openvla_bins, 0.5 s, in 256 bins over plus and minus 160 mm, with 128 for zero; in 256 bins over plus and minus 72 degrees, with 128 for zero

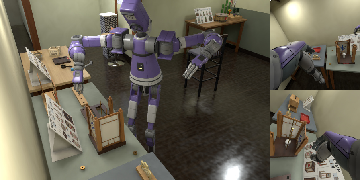R -360 8 1486, 2 88 48, -2 48 -88, 21, tips 15 29 124, 24 65 125, 6 65 125, -10 40 66. L 324 -96 1345, -41 80 45, 53 -19 82, 96, tips 15 12 123, 21 -106 124, 4 -106 125, -13 -107 122. Base. Camera 1095, -2 -86 -51

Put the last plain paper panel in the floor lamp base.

67 91 191 129 151 141 56 128 128 128 128 128 128 128 128 128 128 128 128 128 128 128 128 128 128 255 128 128 128 128 128 128 128 128 128 128 128 128 128 128 128
